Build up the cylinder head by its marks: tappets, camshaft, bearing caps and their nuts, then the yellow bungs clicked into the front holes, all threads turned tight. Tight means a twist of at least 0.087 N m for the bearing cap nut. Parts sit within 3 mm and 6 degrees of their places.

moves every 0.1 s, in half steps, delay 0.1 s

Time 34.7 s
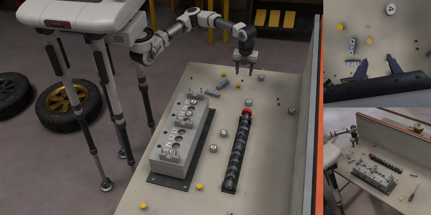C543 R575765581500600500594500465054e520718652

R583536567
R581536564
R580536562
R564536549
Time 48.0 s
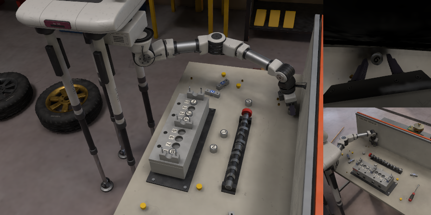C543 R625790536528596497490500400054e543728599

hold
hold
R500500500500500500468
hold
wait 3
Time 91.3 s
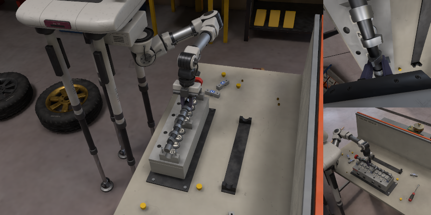C543 R499755514493598482593500464023e538703609

R498516501
R498514501
R498510501
R498504501
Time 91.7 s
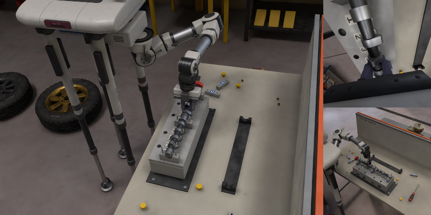C543 R499761514493598482594500465023e539705609

R500502500
R500502500498502501500
R501502502504502499500
R502502503511502495500
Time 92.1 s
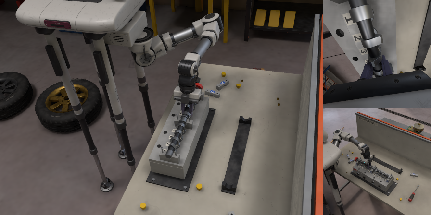C543 R499763514493598481594500465023e539706609

R501502504517502493500
R501502504519500492500
R501502504520500494500
R501502504520500494500
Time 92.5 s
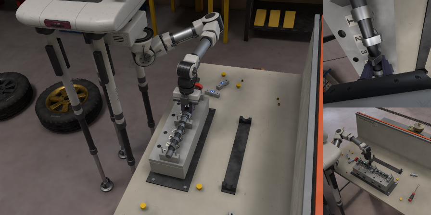C543 R499763515496599489594500465023e539702604

hold
R501500502
R501500502503500498500
hold
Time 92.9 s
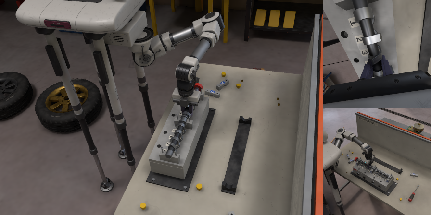C543 R499763515499600497594500465023e539700599

R500490500497500502500
hold
hold
hold
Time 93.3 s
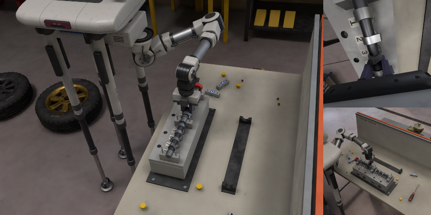C543 R499763515498600496594501465023e539700600

R498488501497500502500
hold
hold
hold
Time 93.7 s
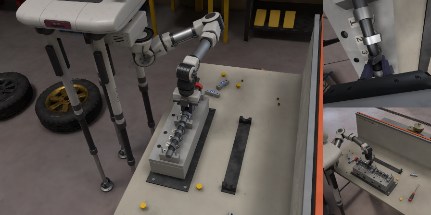C543 R499763515497600496594501465023e539700600

R500490500499500498533
R500500500502500499500
hold
hold
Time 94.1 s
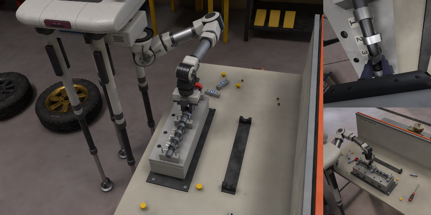C543 R499763515498600496594501465027e539700600

hold
hold
hold
R501494502505500497500
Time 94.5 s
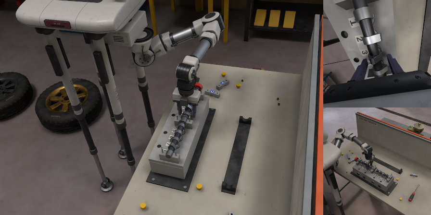C543 R499763515498600496594501465056e539700600

R501484502508500494500
R500458500
R501428502502500499540
R512416518500496500540
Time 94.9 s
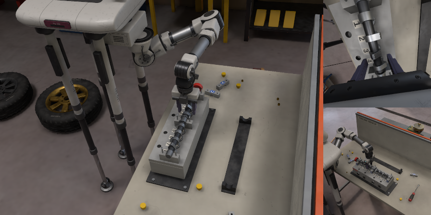C543 R499757515500600500594500465056e538696598

R528422542500488500540
R543448565500478500540
R553476583501474502526
R557494589501472502500
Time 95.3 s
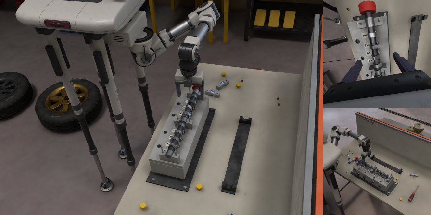C543 R505743523500600500596499473090e534691609

R558500591500472500500
R558500591502470499500
R558500591502470499500
R557500589500472500500
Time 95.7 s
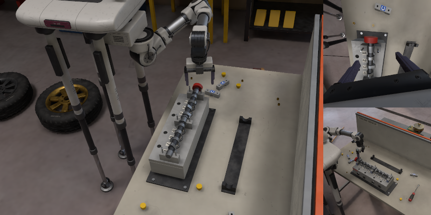C543 R518743545500600500600500497102e527695633

R558502591500472500500
R557508589502472499500
R556518588502472499500
R553536583503472501500
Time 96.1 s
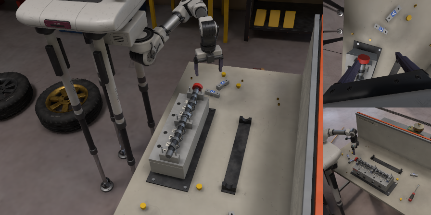C543 R530744564500600500598500518102e516700651

R549552578500472500500
R545564571500472500500
R542572566502472499500
R541578562502472499500e469546533
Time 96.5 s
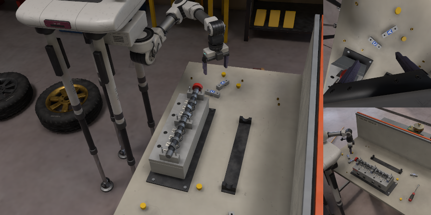C543 R539754579500600499593501536102e506708663

R540578560500472500500
R537578559500472500500
R534576554502472499500
R527566540502478499500
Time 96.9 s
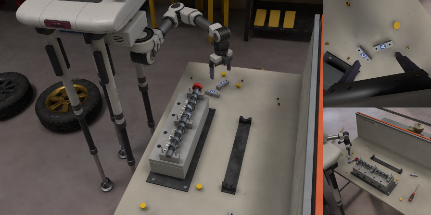C543 R548770593499600500584501554102e499717669

R513550520502486499500
R504534507
R500518500
R500508500
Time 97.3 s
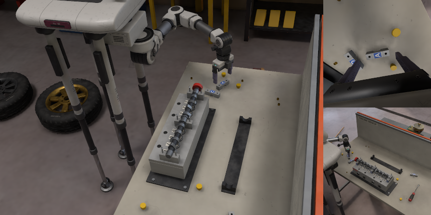C543 R552782598500600501577500564102e497723671

hold
hold
R499502498
R501514497
R503530498
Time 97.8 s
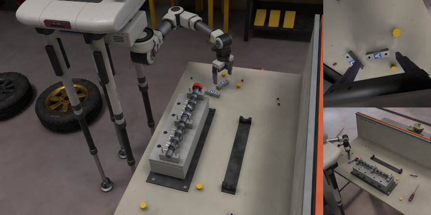C543 R551783598500600501577500564102e497723671

R502536499498502501500
R502536499
R500532500
R499526498
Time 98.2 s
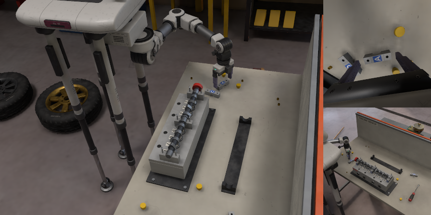C543 R552790598499600500578500563102e497727671

R500514500
R500504500
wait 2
R500500500500500500466
hold
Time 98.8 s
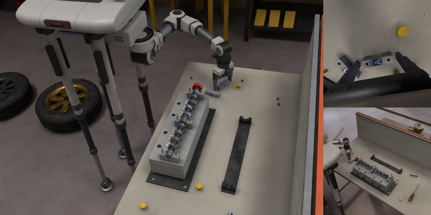C543 R552794598499600500578500563102e498728670

hold
hold
hold
hold
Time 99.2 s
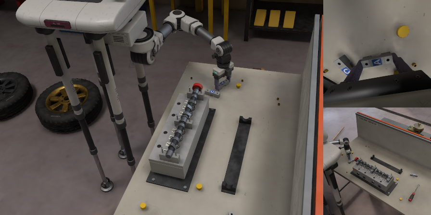C543 R552794598500600500578500563080e498728670

R500492500
R500476500
R501450502
R500424500e497468502
R500406500e499458498
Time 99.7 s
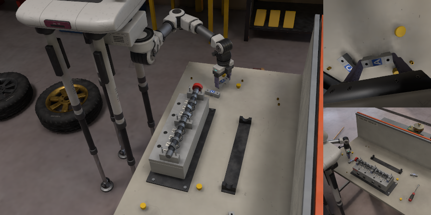C543 R552788598500600500578500563080e497725671

R500396500e497454499
R500392500
R500390500500500500500
R500396500
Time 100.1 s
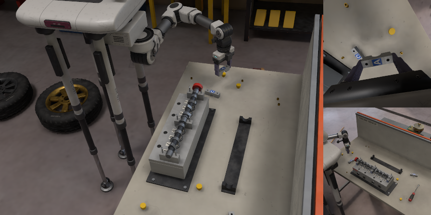C543 R552767598500600500578500563080e497716670

R500402500
R501418502e489432488
R500440500e485434488
R500464500
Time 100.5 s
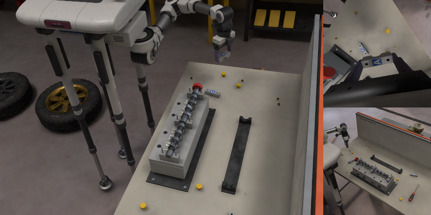C543 R552746598500600500578500563080e496703668

R502486499
hold
R500500500
hold
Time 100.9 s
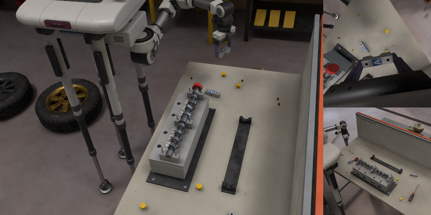C543 R552741598500600500578500563080e495699667

B500499500
B500495500
B499489500
B499483500
B499478500
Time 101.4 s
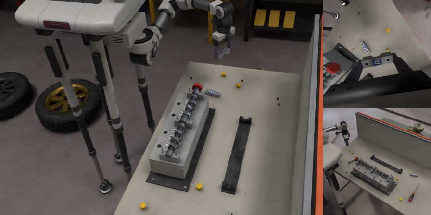C543 R551742596500600500578500563080e494699665

B498474500
B498470501
B498465501
B497462501
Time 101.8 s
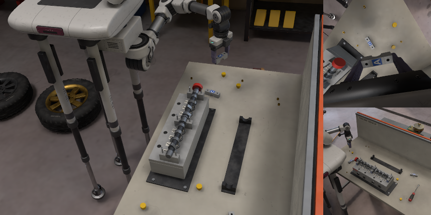C543 R546741585500600500578500563080e489699655

B497460500
B497459500
B497457500
B497457501
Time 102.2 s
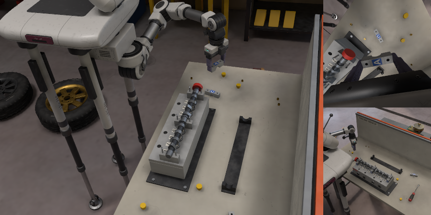C543 R539741569500600500578500563080e482699640

B498458501
B498459501
B497461500
B497464500
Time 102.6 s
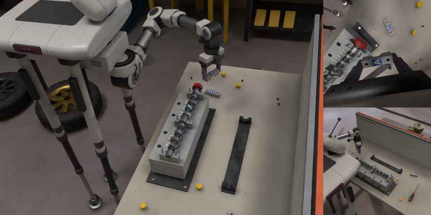C543 R531742553500600500577500563080e475699624

B498468500
B498472501
B498476500
B499481500
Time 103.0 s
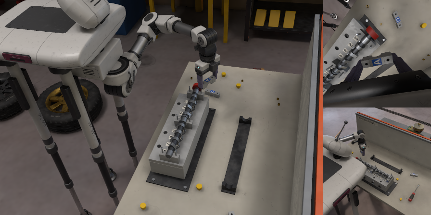C543 R526741542500600500577500563080e469699611

B499486500
B500492500
hold
hold
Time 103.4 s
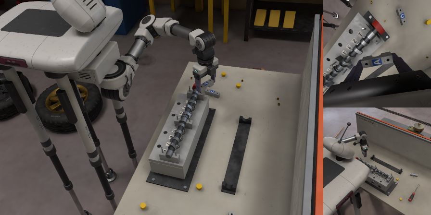C543 R523741535500600500577500563080e466699605

R501486502
R498474501500494500500
R493474504500470500500
R489484509500442500500
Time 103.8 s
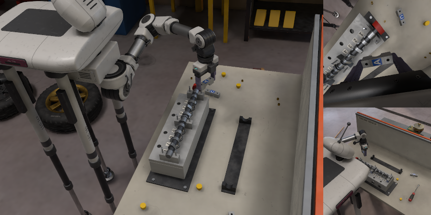C543 R524739536500600500576500564080e466697604

R486494512500428500500
R484502513500424500500
R483506514500424500500e475494509
R481506515500424500500e479504512
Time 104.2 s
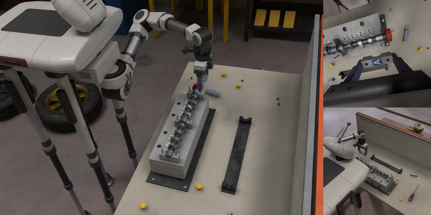C543 R520737538500600500531500595080e460691605

R484506516501424502500e475494509
R484506516501424502500e481504511
R483506514500426500500e478504510
R483506514500426500500e474496508
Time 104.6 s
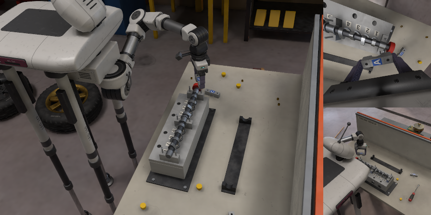C543 R517739542500600500475500597080e455691607

R483506514501424502500e479502509
R483508514501424502500e479502509
R487514513500424500500e485514510
R489518509502426499500e489514509
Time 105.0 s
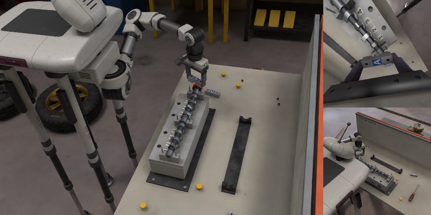C543 R513741544500600500428500569080e450692609

R493520504500442500500
R497522502500460500500
R498518501500478500500
R500510500
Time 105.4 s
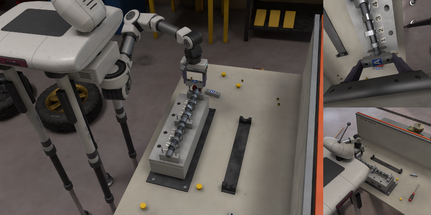C543 R512745546500600500407500536080e448693610

R500504500
hold
R500500500500500500500
hold
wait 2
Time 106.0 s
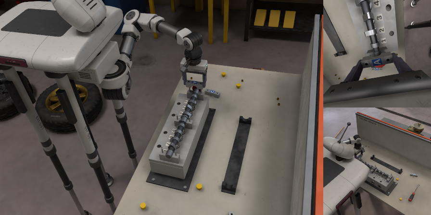C543 R512746546500600500406500535080e448693610

R502502503
R503504508
R503506508500502500500
R501508504
R499510503
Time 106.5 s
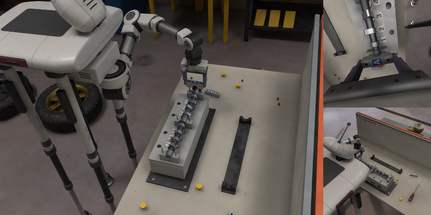C543 R512747547500600500407500536080e447693610

R501510502
R500510500
R500510500
R500510500
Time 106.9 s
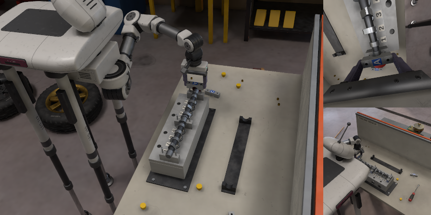C543 R512749547500600500407500536080e447694611

R500510500
R500512500
R500512500
R500510500
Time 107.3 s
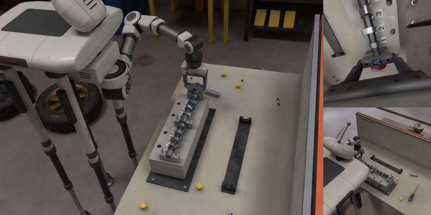C543 R512751547500600500407500536080e447695611

R500510500
R500510500
R500510500
R500510500
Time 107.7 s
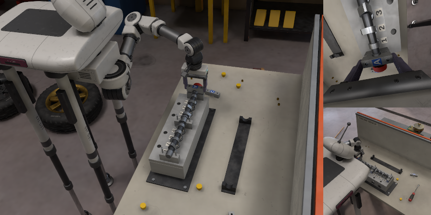C543 R512754547500600500407500536080e448696611

R500510500
hold
hold
hold
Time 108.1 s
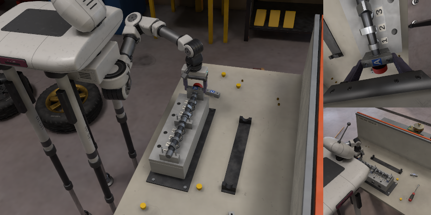C543 R512756547500600500407501536080e448697612

hold
R500502500500500500515
hold
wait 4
R500490500
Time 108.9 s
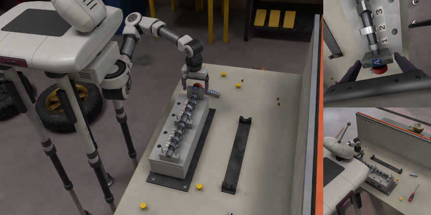C543 R513756547500600500407501536095e448697612

R500472500
R508456512500500500507
R522448533501504502500
R542458559500506500500
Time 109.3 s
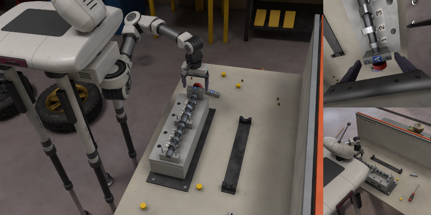C543 R513751548500600500407500536095e447695611

R555480579500508500500
R563500590500508500500
R567508593500510500500e518530505
R564520589500510500500
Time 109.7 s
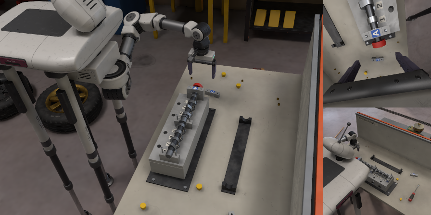C543 R524745563500600500409500541102e447696612

R557540582502508499500
R544568562502508499500
R525594534502510499500
R509610511502510499500
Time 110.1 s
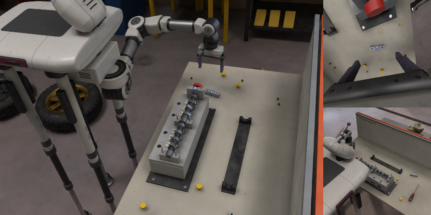C543 R535753581500600499412500547102e451704613

R503612501502508499500
R499598498500506500500
R499572498500506500500
R500546500
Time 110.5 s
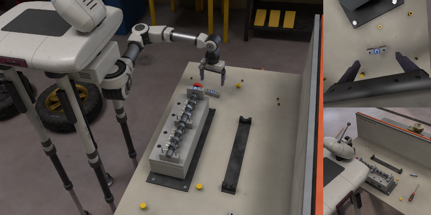C543 R537776582500600500415500552102e452715615

R502524499
R500510500
hold
hold
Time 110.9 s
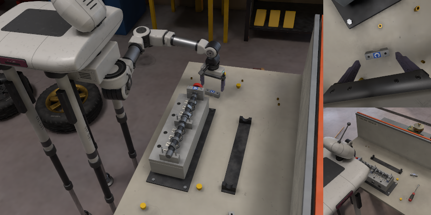C543 R537783582500600500416500554102e452718615

R500500500
hold
R500508500
R500524500
R501534497500502500500
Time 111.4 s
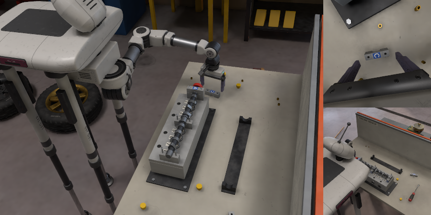C543 R537784582500600500416500554102e452718615

R501538497
R500534500
R500530500
R500520500
